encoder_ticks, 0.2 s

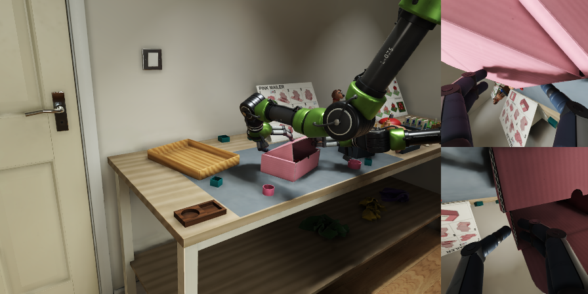R joints -29 -22 99 -85 -45 3, 500 -92 908, 90 40 -20, -38 92 10, 12, tips 0 -15 145, 12 13 147, -12 15 146. L joints -1 17 75 27 -75 -129, 575 44 899, -20 -82 -53, 66 28 -69, 90, tips 0 54 146, 12 -53 146, -12 -53 147. Torso joints 698. Base. Camera -146 997 1277, 71 -63 -32, -66 -75 3
1719,1797,3170,1077,1539,2086,12,0,-15,145,12,13,147,-12,15,146,2032,2245,2898,2358,1192,577,90,0,54,146,12,-53,146,-12,-53,147,698,0,0,2048

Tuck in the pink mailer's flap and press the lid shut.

1677,1740,3220,1076,1499,2102,19,0,-19,145,12,17,147,-12,18,146,2031,2245,2898,2358,1193,577,90,0,54,146,12,-53,147,-12,-53,147,698,0,0,2048
